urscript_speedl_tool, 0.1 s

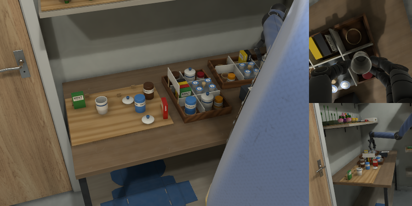R 586 928 1521, -1 100 0, 97 1 -23, 46, tips 0 -35 176, 15 35 178, -15 33 178. Base. Camera 1021, -1 63 78, 100 2 0

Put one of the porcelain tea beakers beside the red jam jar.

speedl(in_tool([0.000, 0.000, 0.000, 0.00, 0.00, 0.00]), a=5)
rq_move(204)
set_thumb([0.000, 0.000, 0.000])
set_index([0.000, 0.000, 0.000])
set_middle([0.000, 0.000, 0.000])
set_base([0.000, 0.000, 0.00])
